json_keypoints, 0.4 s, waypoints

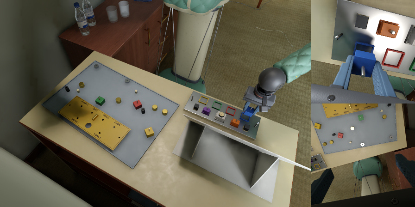R 736 -80 1364, 0 0 -100, 0 -100 0, 110. L 532 564 903, 0 1 -100, 6 -100 -1, 33. Camera 1184 457 1660, -49 -30 -82, -53 85 1
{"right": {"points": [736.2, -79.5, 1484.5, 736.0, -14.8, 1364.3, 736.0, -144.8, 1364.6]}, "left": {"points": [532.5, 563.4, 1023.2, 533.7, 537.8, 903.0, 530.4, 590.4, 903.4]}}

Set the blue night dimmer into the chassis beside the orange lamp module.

{"right": {"points": [736.5, -79.2, 1484.4, 736.3, -14.5, 1364.2, 736.3, -144.5, 1364.5]}, "left": {"points": [531.3, 564.5, 996.2, 531.7, 555.0, 876.1, 530.4, 575.4, 876.2]}}
